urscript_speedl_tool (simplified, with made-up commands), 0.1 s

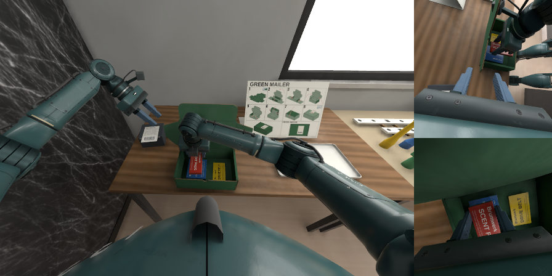R -45 471 370, 1 97 23, 100 0 -6, 49. L -201 326 432, 60 80 -6, -6 -3 -100, 46. Base. Head 0 45. Camera 564, 0 71 71, 100 0 0

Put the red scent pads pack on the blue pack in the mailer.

right: speedl(in_tool([-0.034, 0.003, 0.122, 0.00, 0.00, 0.00]), a=5)
right: rq_move(151)
left: speedl(in_tool([0.000, 0.000, 0.000, 0.00, 0.00, 0.00]), a=5)
left: rq_move(149)
set_base([0.000, 0.000, 0.00])
set_head([0.00, 0.00])
